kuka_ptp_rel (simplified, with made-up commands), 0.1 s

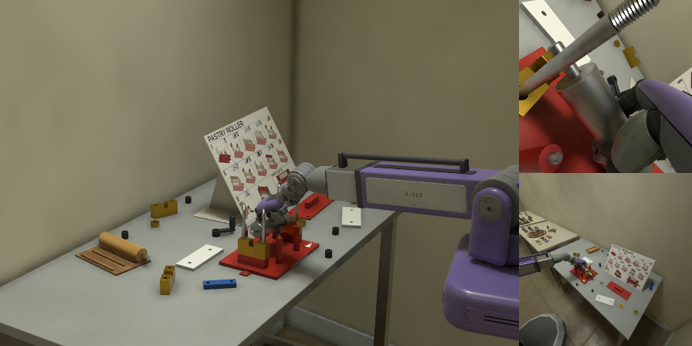R joints 21 81 75 -12 -40 -7, 670 -262 929, -2 -28 -96, 97 -22 4, 11, tips 15 32 118, 21 58 121, 6 59 119, -8 30 64, -17 31 57. Torso joints 712. Base. Camera 6 1676 1800, 32 -89 -32, -94 -34 1

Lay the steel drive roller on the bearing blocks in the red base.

PTP_REL {A1 -0.11, A2 -0.18, A3 0.2, A4 -0.59, A5 -0.02, A6 -0.02}
GRIP(0.3)
